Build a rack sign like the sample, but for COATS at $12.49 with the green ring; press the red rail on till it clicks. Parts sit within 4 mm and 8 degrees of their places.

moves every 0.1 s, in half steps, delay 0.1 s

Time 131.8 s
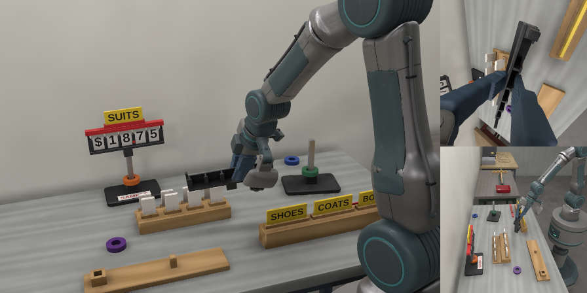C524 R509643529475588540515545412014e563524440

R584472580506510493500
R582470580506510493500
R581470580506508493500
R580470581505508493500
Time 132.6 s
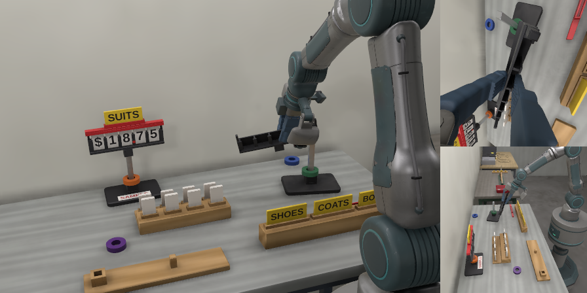C524 R542632562485590541509543410014e568526451

R570476566466502510500
R563476558466500512500
R557476553468500513500
R553480550471500511500
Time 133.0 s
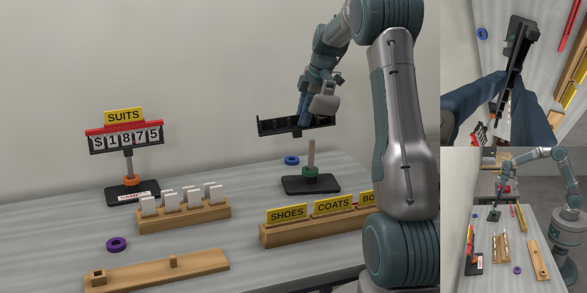C524 R557627576479596518506520402014e573534470

R552486547475500512500
R547498544479498510500
R540510537483498509500
R525526524490500505500
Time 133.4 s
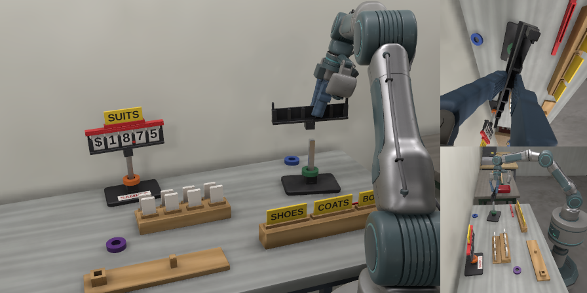C524 R568626587471596500506502400014e580549489

R511534511494500504500
R502526500
R500514498
R498504496
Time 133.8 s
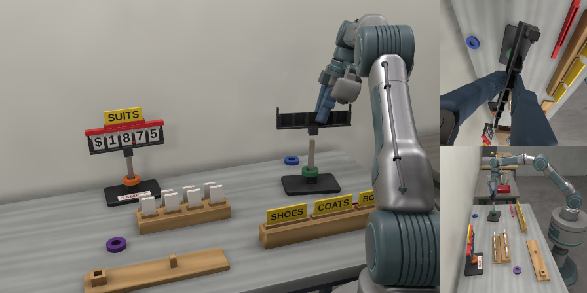C524 R570632589469595496506498400014e582557497

hold
hold
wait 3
R496496494
hold
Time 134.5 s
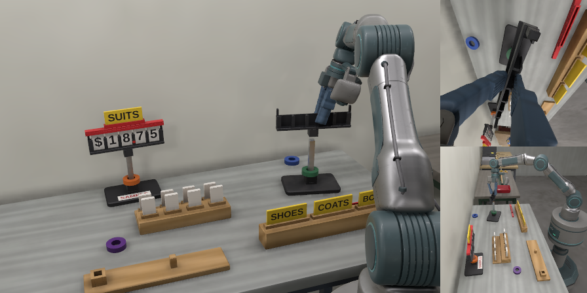C524 R570633589469595496506498400014e582557497

hold
hold
R500506498502500500500
R500514498
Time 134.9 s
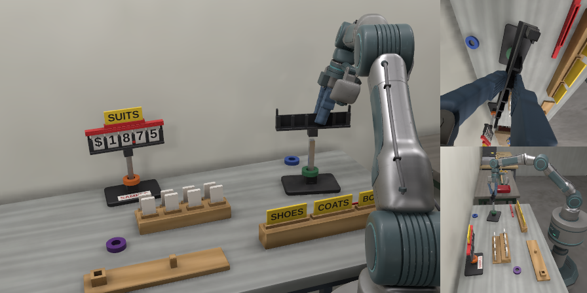C524 R570633589469595496506498400014e582557497

R498518498
R498514498
R498514498
R500516496
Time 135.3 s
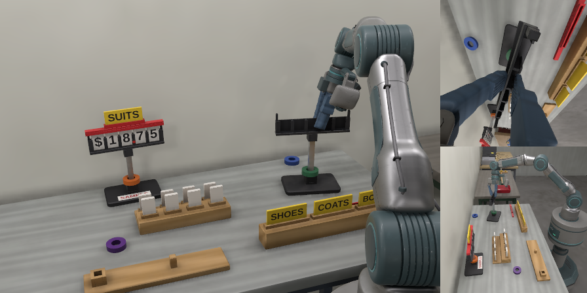C524 R569637589469595497506499400014e582557497

R500518496
R500516496
R500512498
R500506498
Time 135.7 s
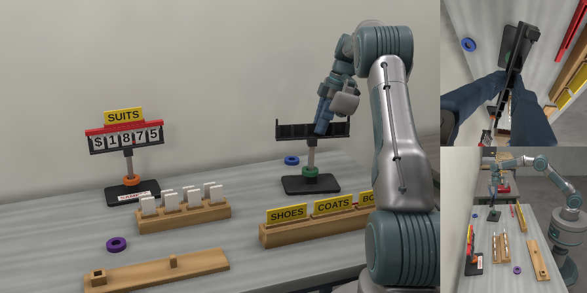C524 R570641589469595497506499400014e582558498

hold
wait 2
R498498496500500500513
hold
hold
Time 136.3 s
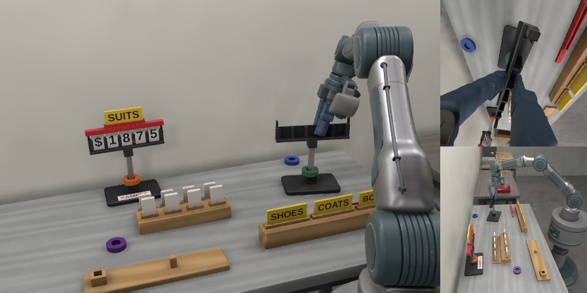C524 R570642589469595497506499400014e582558498

hold
hold
R500496498
R500486496
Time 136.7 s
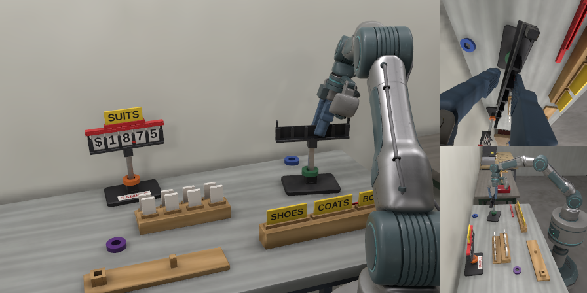C524 R569642589469595497506499400027e582558498

R500470492
R498450492
R496434494
R482430493502510498500
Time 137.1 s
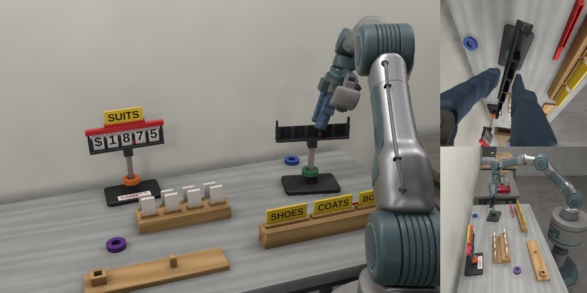C524 R570635588469595497506499400027e582556496

R459436488502526494500
R440452484504538492500
R436476486506544494500
R440494488508546497500
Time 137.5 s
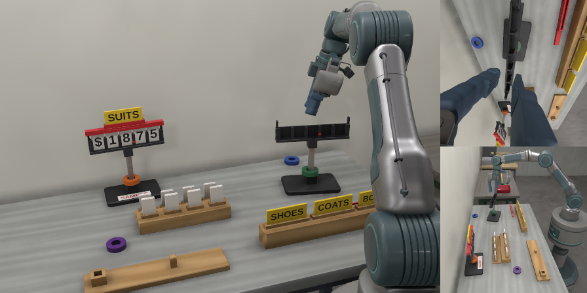C524 R560624587473596505486501401027e578549490

R443502488508546499500
R445502488510546499500
R447504489511546502500
R451506489511544506500
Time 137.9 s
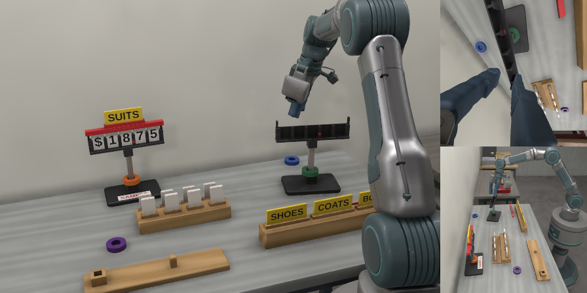C524 R549625585478596520453508412027e571541480

R453506490511544508500
R453506490511544509497
R453506491510544513500
R454506491509544513500
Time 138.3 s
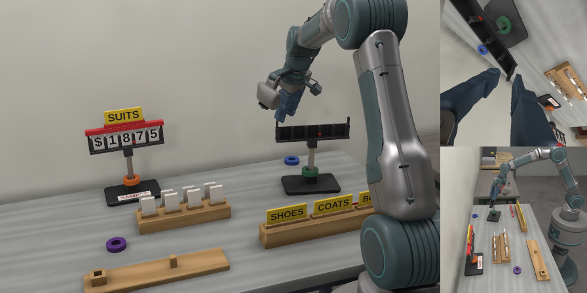C524 R539627583482592533427510432026e567536473

R456508489508544515500
R456506489508542519500
R456506491509542520500
R455506490505540521500
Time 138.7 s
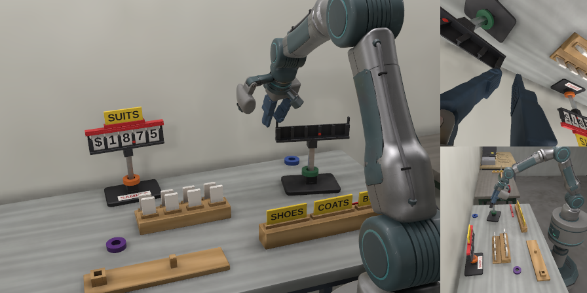C524 R529629582484588544409504459024e563534468

R454506490499540523500
R458506487492538525500
R460506488487536526500
R459506488481534526500
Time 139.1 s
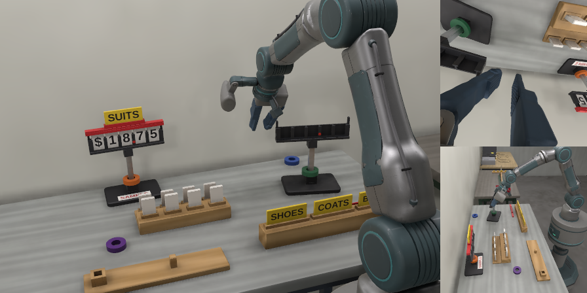C524 R520631580483587547402488487024e560534467

R460508486478532526500
R461508485476532524500
R459506486473532520500
R458506487472530519500
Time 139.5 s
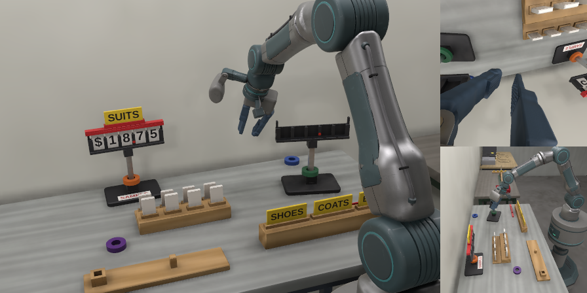C524 R512633578478590537406470515024e557536470

R460508485470530519500
R462508484470530517500
R462506484470530515500
R461506484467530515500
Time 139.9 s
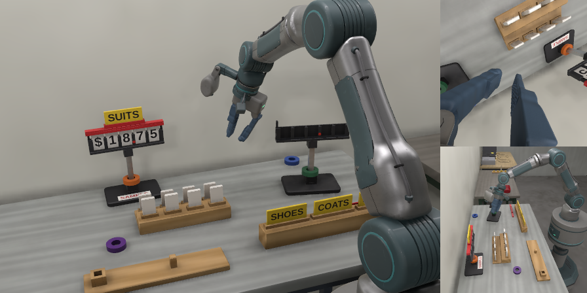C524 R503635575473594523416465542024e554540475

R460506486466530513500
R460506486466528510500
R458508484466528508500
R457508483464528507500
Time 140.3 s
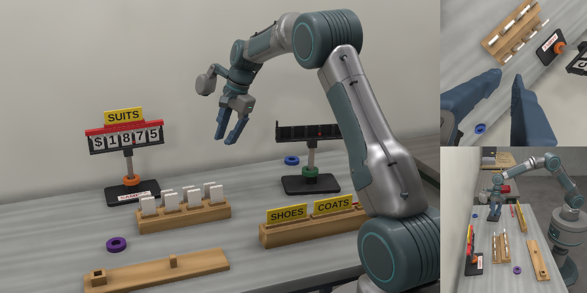C524 R495637572468595506431473567024e550547482

R457508486463528505500
R456510486463528504500
R454514483462528502500
R456518483464526502500
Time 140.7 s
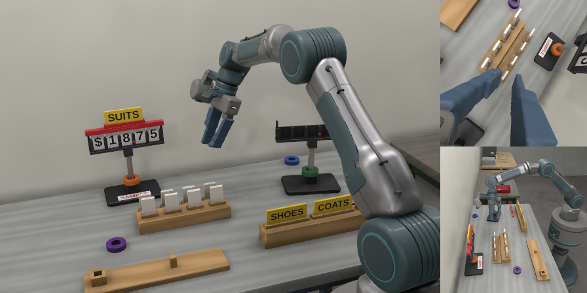C524 R485639570465593487448492585024e545556491

R459524487468522499500
R468526488474518498500
R480526491481514498500
R489520494489508500500
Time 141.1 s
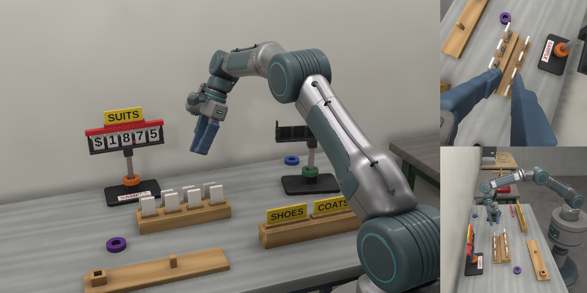C524 R477645567463589473462512592024e540569498

R495514496496504501500
R499508498498502499500
hold
hold
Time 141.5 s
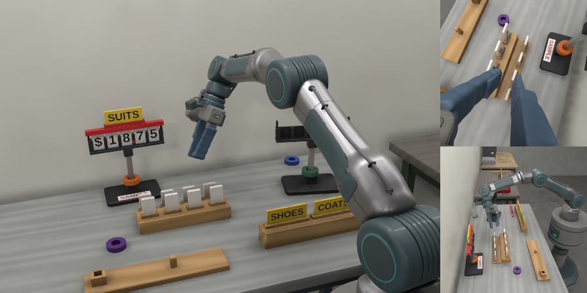C524 R476648567462588470465516592024e539572500

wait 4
R502498499
hold
hold
hold
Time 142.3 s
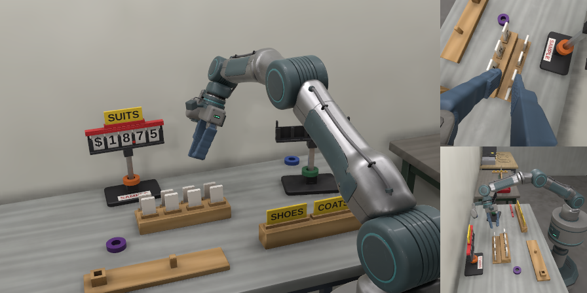C524 R476648567462588470465516592024e539573500

R501498490505500497500
R499500481510502495500
R498500472520504489500
R499502468525504485500
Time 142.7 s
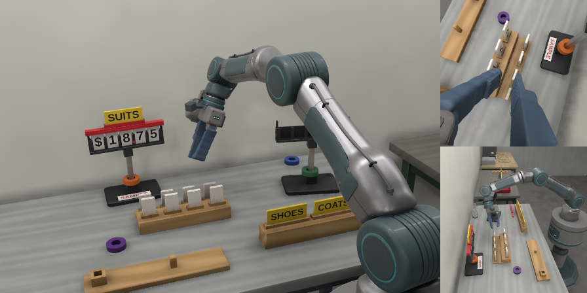C524 R476649566464589473465514593024e539569498

R498504464531504482500
R499508462531506481500
R500510454523506476500
R502514448514504471500
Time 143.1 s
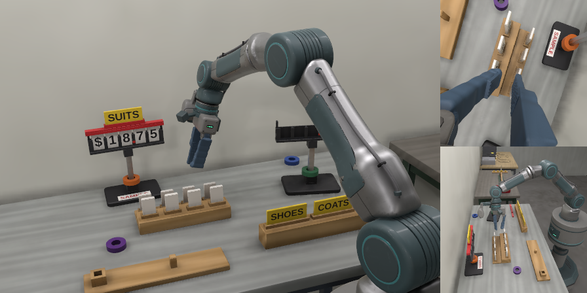C524 R476650559474596493469498595024e538554485

R502522453506502468500
R504526461502502471500
R503528476500502479500
R502528486
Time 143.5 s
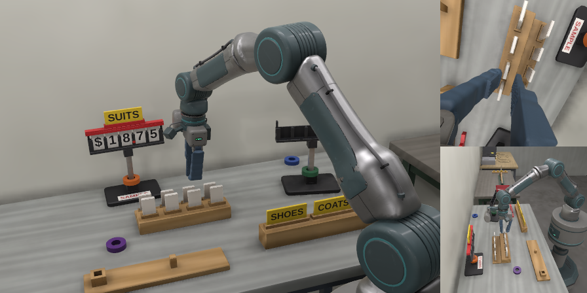C524 R476655550495600500471498596024e532552478

R502520494501500496500
R503510497
hold
hold
